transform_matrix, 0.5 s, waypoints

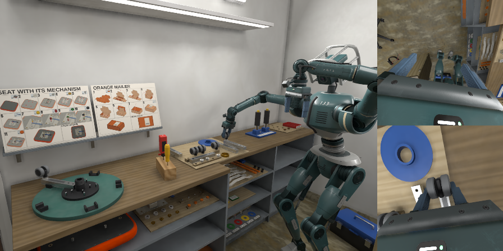R 445 -538 871, 10 -24 -97, -92 -40 1, 47. L 431 213 1202, 0 0 -100, 0 -100 0, 110. Base. Camera 1171 1121 1408, -23 -94 -25, -97 24 1
right matrix: 0.389 -0.916 0.100 0.445 -0.883 -0.401 -0.242 -0.538 0.262 0.005 -0.965 0.871; gripper: 0.047
left matrix: 1.000 0.000 0.000 0.431 0.000 -1.000 0.000 0.213 0.000 0.000 -1.000 1.202; gripper: 0.110
base: 0.000 0.000 0.000

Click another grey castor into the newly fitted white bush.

right matrix: 0.388 -0.916 0.099 0.445 -0.885 -0.401 -0.237 -0.538 0.257 0.004 -0.966 0.865; gripper: 0.038
left matrix: 1.000 0.000 0.000 0.430 0.000 -1.000 0.000 0.213 0.000 0.000 -1.000 1.202
